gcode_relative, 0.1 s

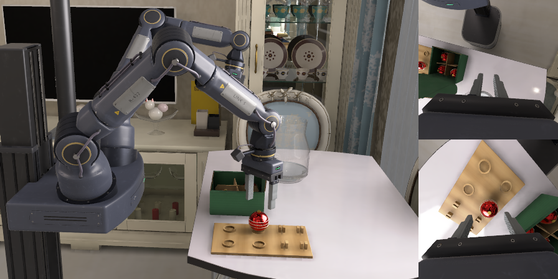R 531 -120 854, 0 0 -100, -69 72 0, 72. L 421 347 1012, -21 -22 -95, -17 97 -18, 24. Base. Camera 451 -1414 1413, -5 96 -29, 100 5 1

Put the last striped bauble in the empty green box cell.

T1 G91 G1 X-0.2 Y0.7 Z-3.9
